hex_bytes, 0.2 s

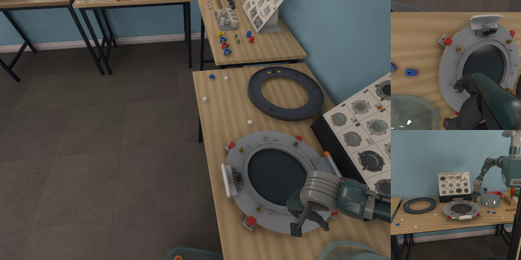R 352 642 109, 63 67 -38, -41 71 57, 67, tips 15 7 124, 23 88 125, 6 88 125, -10 40 66, -21 39 59. Base. Camera 1599, 0 82 57, 100 0 0

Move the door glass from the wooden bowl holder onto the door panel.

9957309A297972F64B4B4800800800800800800800800800800800800800800800800800800
